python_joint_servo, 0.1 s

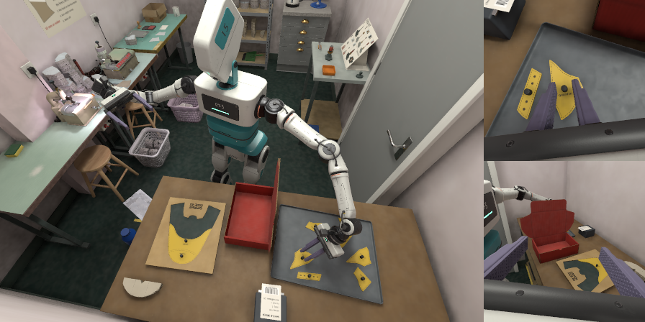R joints 28 60 15 99 -44 94 -38, 392 -278 428, 14 96 -23, 98 -16 -10, 128. L joints 78 73 -107 43 -37 66 -92, 475 609 55, 37 -36 -85, -71 -71 0, 28. Torso joints 383. Base. Camera 843 507 1078, -54 -31 -79, -48 88 -2
right.servo_j([0.491, 1.040, 0.257, 1.725, -0.773, 1.634, -0.672])
right.gripper.move(0.128)
left.servo_j([1.363, 1.275, -1.864, 0.744, -0.645, 1.148, -1.604])
left.gripper.move(0.028)
torso.move(0.383)
base.move(0.000, 0.000, 0.000)

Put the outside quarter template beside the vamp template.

right.servo_j([0.492, 1.040, 0.256, 1.724, -0.773, 1.634, -0.672])
left.servo_j([1.333, 1.251, -1.857, 0.709, -0.621, 1.151, -1.632])
